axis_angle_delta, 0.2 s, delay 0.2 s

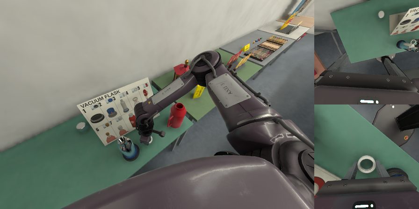R 364 -40 28, 1 0 -100, -86 50 0, 53. L 339 475 469, 0 0 -100, 0 -100 0, 110. Base. Head -18 52. Camera 126 -21 679, 58 -19 -79, -31 -95 0

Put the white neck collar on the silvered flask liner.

right position: -0.2 0.7 8.3; rotation: 0.13 0.99 0.10 0.5; gripper: 5.1
left position: 0.0 0.0 0.0; rotation: 0.73 -0.68 0.02 0.1
base: 0.0 0.0 0.0
head: 0.1 0.0
